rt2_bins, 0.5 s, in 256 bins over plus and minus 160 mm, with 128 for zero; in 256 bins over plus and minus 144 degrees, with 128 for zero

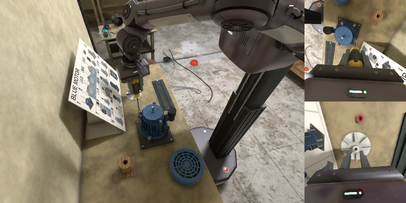R 535 -337 64, 1 0 -100, -100 1 -1, 26. L 538 -1 366, 0 1 -100, 98 19 0, 32. Base. Camera 577 473 821, -14 -65 -75, -97 25 -3

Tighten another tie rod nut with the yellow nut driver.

0 128 128 128 128 128 128 195 125 126 128 128 128 185 255 128 128 128
